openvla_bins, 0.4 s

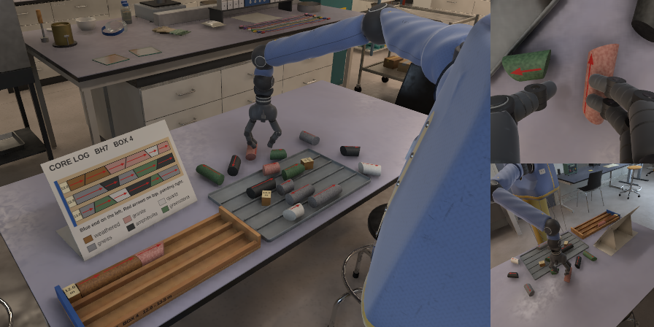R 69 -85 1710, 0 86 51, -100 -5 7, 42, tips 0 -33 177, 15 31 178, -15 31 178. Base. Camera 857, 0 -86 -51

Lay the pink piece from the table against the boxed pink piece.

118 127 128 128 128 128 74 128 128 128 128 128 128 128 128 128 128 128 128
